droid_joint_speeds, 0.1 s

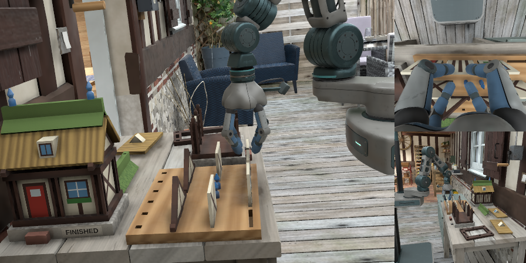R joints 44 -70 7 136 0 37 -15, 422 7 126, 1 0 -100, 74 67 1, 38, tips 0 -29 157, 28 0 158, 0 28 157, -29 0 157. Torso joints 585. Base. Camera 459 1105 460, 7 -96 -25, -99 -5 -10

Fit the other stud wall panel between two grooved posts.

[-0.01, 0.03, 0.23, 0.07, 0.00, -0.31, -0.01, 0.77, 0.000, 0.000, 0.000, 0.000, 0.000, 0.000, 0.000, 0.000, 0.000, 0.000, 0.000, 0.000, 0.000, 0.000, 0.000, 0.00]
